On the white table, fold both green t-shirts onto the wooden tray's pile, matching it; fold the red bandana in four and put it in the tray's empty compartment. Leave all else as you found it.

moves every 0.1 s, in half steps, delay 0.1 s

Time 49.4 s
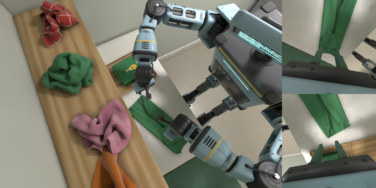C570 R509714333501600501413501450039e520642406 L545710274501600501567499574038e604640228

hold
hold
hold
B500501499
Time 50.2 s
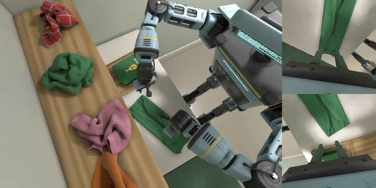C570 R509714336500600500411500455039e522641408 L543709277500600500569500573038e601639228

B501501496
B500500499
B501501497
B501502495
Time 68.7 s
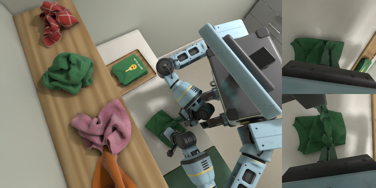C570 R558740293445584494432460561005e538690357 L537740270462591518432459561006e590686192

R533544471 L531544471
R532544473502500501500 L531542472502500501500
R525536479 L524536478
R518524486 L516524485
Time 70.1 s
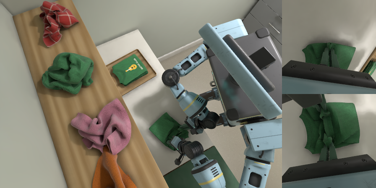C570 R568752284447584493432462562005e546699345 L547752261460590519433457560006e606689185

R512502493 L510504489
R506502496499500497500
hold
hold
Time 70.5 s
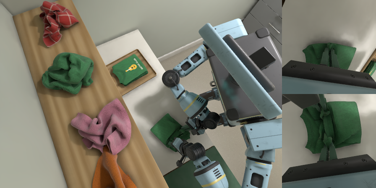C570 R570753283449586491430465563005e547701346 L549753259460590519433457561006e610688184

R502500501
R502500501500500500528 L500500500500500500527
hold
hold
hold
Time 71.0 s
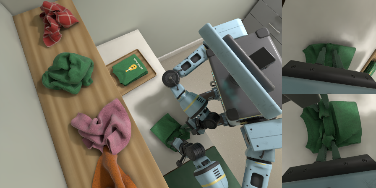C570 R571753283449586491430465563024e548701345 L549753259460590519433457561029e609688184

hold
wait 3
R505486494495500496522e495484497 L505484494497500496522
R510470489491500491500e489474499 L510470487493500492500
R511458490487500485500e485474508 L510460487490500484500
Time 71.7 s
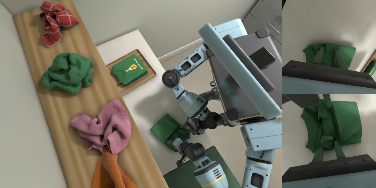C570 R571752282450586490430467563034e547700345 L550752259461590518432459561035e610688184

R511456492485502480500e483484518 L511458492487502476500
R505462494489502477500 L509464495488504470500
R503474495491500476500 L507474499489504466500
R499482497493500477500 L505480503490502464500e442486519
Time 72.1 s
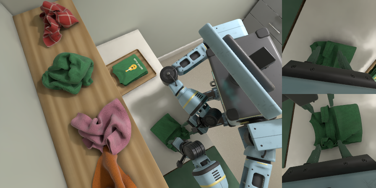C570 R573743280462591482427483566055e544697349 L552743257476596511428475564055e604684185

R497486496492502479500 L504486506491502467500e443488522
R495492497495502482500 L502492505495502473500
R495498497497500488500 L500496504496502480500
L501498503
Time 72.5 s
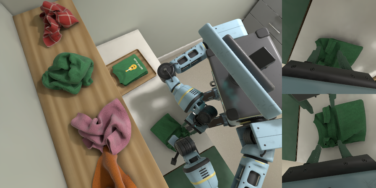C570 R573740280476595478426497567055e542699354 L553740257499600505425496566055e593682189

R500500500499500497500
hold
hold
R490500506498500499460 L491500509499500497460
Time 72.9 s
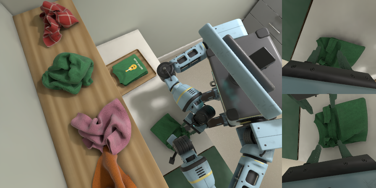C570 R573740280480595477426500567055e541699356 L553740258503600504426500567055e591682190

R481502513498500499460 L483502517499500497460
R473506520497500496460 L473506525497500496460
R468510525496500494465 L469510528496500494467
R468514527496500494500 L471514528496500494500
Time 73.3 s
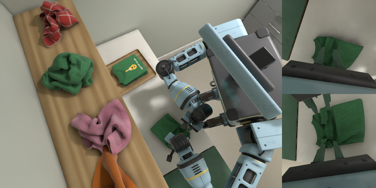C570 R569741282481595476426502567020e539700360 L550740261505600503426502567019e586683193

R469520523496500494500 L472520527496500494500
R475528519496500494500 L476528522496500494500
R479534517 L483536518496500494500
R486540511498500499500 L488542512
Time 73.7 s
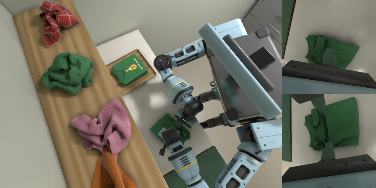C570 R563745287486595473426508567000e538703371 L544745266510599500426508567000e577685200

R493542506 L492542507
R496536503 L496534503
R500524500 L499524502
R500512500 L500512500
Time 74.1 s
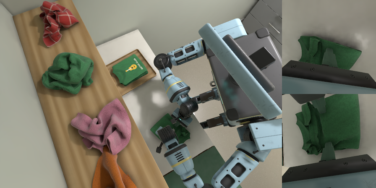C570 R561753289486595472426509567000e539707375 L542753268512599499426509567000e575690203

L500504500
hold
R500502500
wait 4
L500502500
R500502500
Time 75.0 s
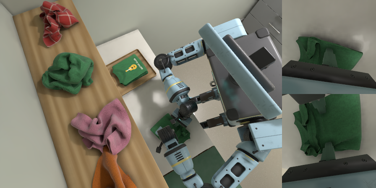C570 R561755289486595472426508567000e539708375 L542755268512599499426509567000e575691204

hold
L500502500
R500502500 L500504500
hold
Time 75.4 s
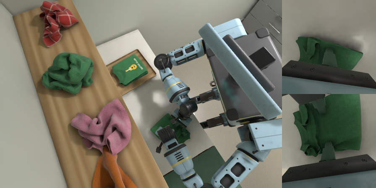C570 R561755289486595472426508567000e539708375 L542755268511599499426509567000e575691204

L500502500
R499502497 L500502500
hold
R500502500
hold
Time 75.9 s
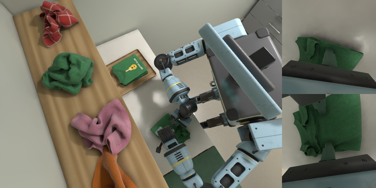C570 R561755289486595472426508567000e539708375 L542756268511599499426509567000e575691204

hold
R501500498500500500540 L503502499500500500540
R508500493500500500540 L510502494500500500540
R516502485500500500540 L516502485500500500540
R519502483500500500540 L519502483502500501540
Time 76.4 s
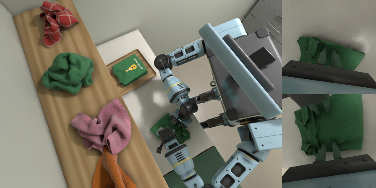C570 R562755288486595472426509567028e539708374 L543756267511599499426509567025e576691203

R519502483500500500540 L519502483500500500540
R519502483500500500540 L519502483500500500540
R519502483500500500527 L519504483500500500529
R519502483 L520504481
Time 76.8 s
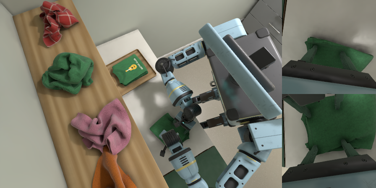C570 R566755284486595472426508567085e541709369 L547756263511599500426508567082e580690199

R517504483 L517504482
R511504490 L512506488
R506502496
hold
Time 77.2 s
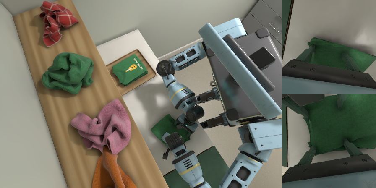C570 R569755281485595472426508567091e542710365 L550756261510599500426507567090e584690196

hold
hold
R502492501504500500500 L504492497502500501500
R502482501511500501500 L504480497503500504500
R504476500513500501500 L502474496505500504500
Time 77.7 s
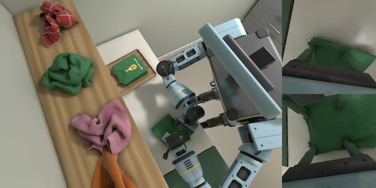C570 R569755281485595474426507567091e542709364 L550755261510600501426507567090e585690195

R504474502512500503500 L501474498506500505500
R502484501 L501484498505500504500
hold
R500500500
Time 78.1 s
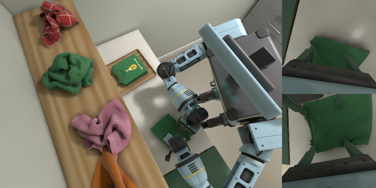C570 R570750281484597481426501567091e542706360 L551750260506600505426501567090e588688193

hold
R503500499500500500460 L500500500500500500461
R510498494 L505498494
R516498490 L510498487
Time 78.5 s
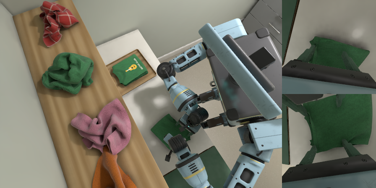C570 R570750281484597481426501567077e542706359 L551750260506600505426501567080e588688193

R519498487499500502500 L515498483501500503500
R519498487 L514498484
L510498489
R504500497
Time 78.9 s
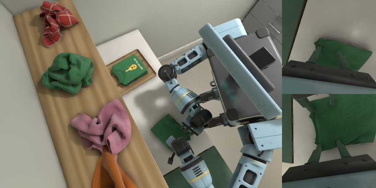C570 R574749279483597480426500567051e544706356 L554750257505600505426500567051e593687190

hold
hold
R500512500502500501500 L500512500
R500524500 L500524500
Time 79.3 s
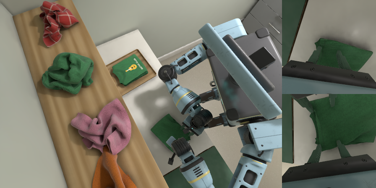C570 R574750278483597481426500567051e544706355 L554750257505600505426500567051e593687190

R500530500 L500530500
R500526500 L500526500e499504502
R500516500 L500516500
hold
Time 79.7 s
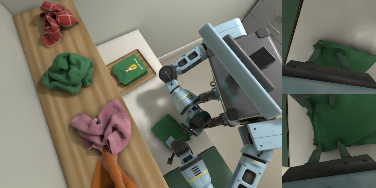C570 R574755278482597481426500567051e545708355 L554755257505600505426500567051e593689190

hold
hold
R500502500 L500502500
R500504500 L500504500
R500506500 L502506501
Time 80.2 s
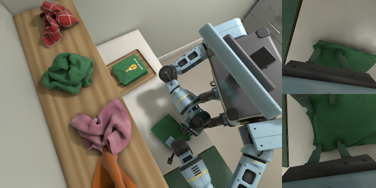C570 R574756278482597481426500567051e545708356 L554756257505600505426500567051e593688190

R498506499 L502508501
R499506497
L500504500
R500504500 L500504500
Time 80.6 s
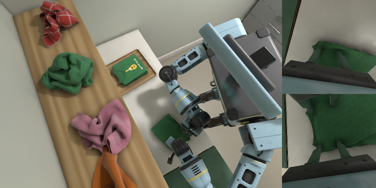C570 R574757278482597481426500567051e546708356 L554757257504600505426500567051e593689190

R498506499 L500506500
hold
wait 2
R500504500500500500491 L501504498501500498491
R500506500
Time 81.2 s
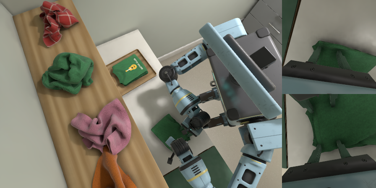C570 R574757278482597481426500567051e546708356 L554757257504600505426500567051e593689190

L500506500
R498506499500500500491 L500506500500500500491
hold
R498506499500500500491 L503506499498500499491
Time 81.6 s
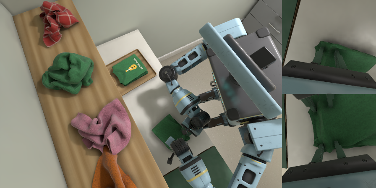C570 R574757278482597481426500567034e546708356 L554757257504600506426499567034e593689190

hold
R498506499500500500491 L500506500501500498491
hold
R497508501502500501493 L500506500500500500492
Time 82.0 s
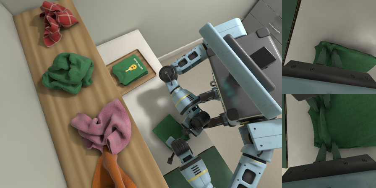C570 R574757278482597481426500567019e546708356 L554757257504600505426500567019e593689190

hold
R498506499501500498495 L500506500500500500496
hold
R497506501500502500497 L500506500501500498497
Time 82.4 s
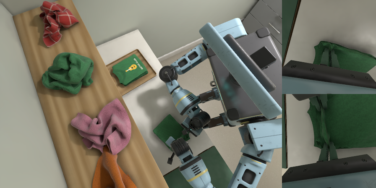C570 R574757278483597481425500567006e546708356 L554757257504600505426500567006e593689190

hold
R498508499
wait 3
L501506498500500500500
hold
hold
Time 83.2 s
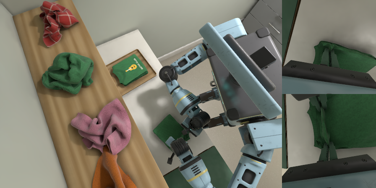C570 R574757278482597481426500567006e546708356 L554757257505600505426500567005e593689190

R497496501 L500496500
R496486503 L498486499
R498476504 L497476501
R498468504 L497468501
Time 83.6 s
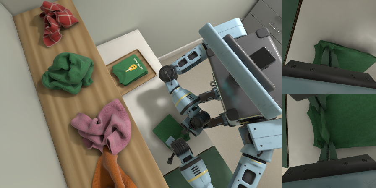C570 R574755278482597481426500567005e545708356 L554755257505600505426500567005e593689190

R498470504 L497470501
R499480502 L497480501
R500490500 L500490500
R500496500
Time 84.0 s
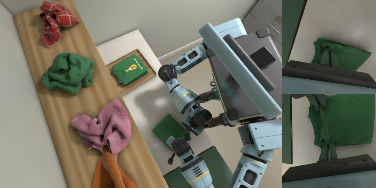C570 R573750279482597481426500567005e544706356 L554750257505600505426500567005e593687190

L500500500
hold
L500502500
R500508500 L500508500
R499516497 L500516500
R499522497 L499524502
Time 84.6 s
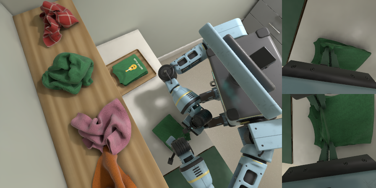C570 R573750279482597481426500567005e544706356 L554750257505600505426500567005e593687190

R499526497501498498500 L497526501
R499524497 L500522500
R498516499 L500516500
L500508500
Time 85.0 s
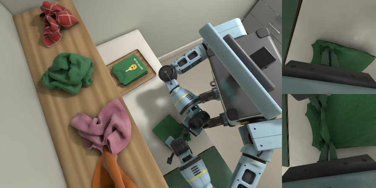C570 R573755278483597481425500567005e545708356 L553755257505600505426500567005e593689191

R500504500 L500504500
L500502500
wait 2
R500502500500500500540 L500502500500500500540
R500502500500500500540 L500502500500500500540
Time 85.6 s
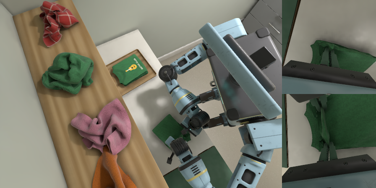C570 R573756278483597481425500567005e545708356 L553756257505600505426500567005e593689191

R500502500500500500540 L500502500500500500540
R500502500500500500532 L500500500500500500529
R500500500
hold
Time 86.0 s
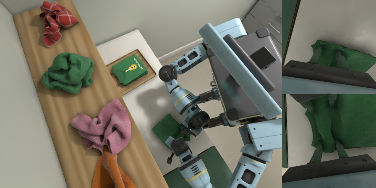C570 R573756278483597481425500567049e545708356 L554756257505600505426500567052e593690191

hold
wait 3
R500494500498500499505 L500492500498500499505
R500486500 L500484500
R503478499499502502500 L501478498501500503500
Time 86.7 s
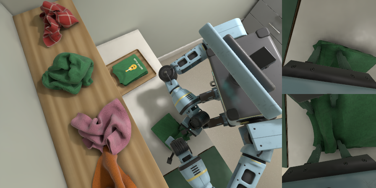C570 R573755278483597481425500567052e545708356 L554756257505600505426501567058e593689191

R506476496503502504500 L504476495503500504500
R511482490506500507500 L511482490506500505500
R514492484509500509500 L516492485507500508500
R513498486507500508500 L516498485507500508500
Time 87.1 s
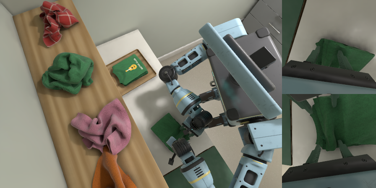C570 R574751277481596482426497567057e545706353 L555751256502600507426497567058e596687189

R510500489505500504500 L511500490505500504500
R504500495
hold
L500500500
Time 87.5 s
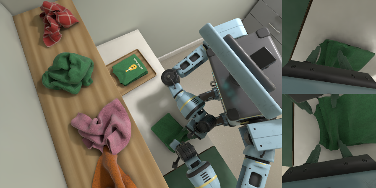C570 R576751275477596486426492567057e548704348 L557751254499599510426492567058e602686186

hold
R500500500499500502503 L500500500501500503503
R497506501 L496506503
R494512504502500501500 L494514504
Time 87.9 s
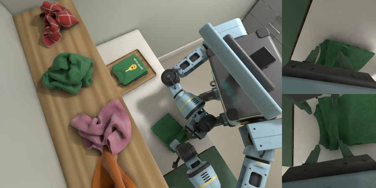C570 R576751275476596486426492567060e548704348 L557751254498599511426491567061e602686186

R490520506 L490520506
R488524507502500501500 L488522507502500501500
R489520506 L489518506
R494512504 L491514505
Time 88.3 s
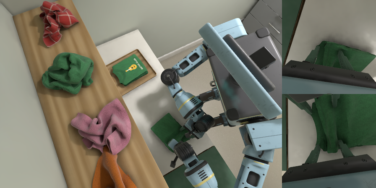C570 R574755276476596487426490567060e547705349 L555755255497599511426490567061e600688187

R499506502
R500502500
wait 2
R500502500 L500502500
R498506499 L500504500
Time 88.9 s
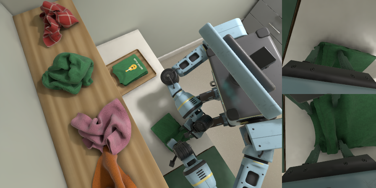C570 R574756277476596487426490567060e547706350 L554756256497599512426490567061e599689187

R498508499 L500508500
R498508499 L499508502
R498508499 L499508502
R496508498 L500508500
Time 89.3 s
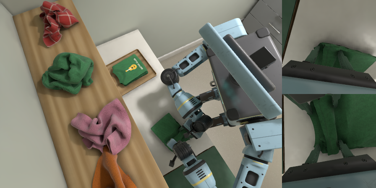C570 R573757277476596487426490567060e547706350 L554757256497599512426490567061e599690188

R496508498 L500508500
hold
hold
R497508501501500503500
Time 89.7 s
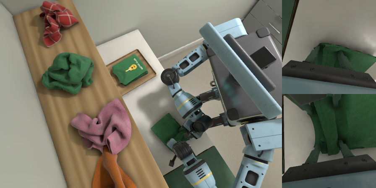C570 R573758276476596487426491567060e547707350 L554758256497599511426490567061e599690188

hold
hold
hold
R496508500502500501491 L500508500502500501491
